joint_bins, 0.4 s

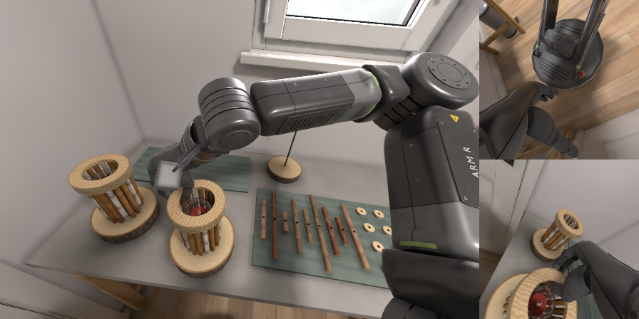R joints 131 38 -100 124 90 -56 48, 407 -23 979, 0 2 -100, 71 70 1, 18, tips 14 28 124, 24 61 125, 6 62 126, -10 43 56, -22 41 51. L joints 11 61 -42 137 50 -85 -55, 220 262 639, 16 45 -88, 38 79 48, 96, tips 15 12 123, 21 -106 124, 4 -106 125, -13 -107 122, -28 -104 102. Torso joints 182. Base. Head -24 32. Camera 157 -36 1272, 68 -35 -65, -41 -91 7

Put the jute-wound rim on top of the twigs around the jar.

128 128 128 128 128 128 128 65 128 123 129 128 132 128 128 132 129 128 128 128 128 128 128 128 128 128 128 128 128 128 255 128 128 128 128 128 128 128 128 128 128 128 128 128 128 128 128 128 128 128 128 128
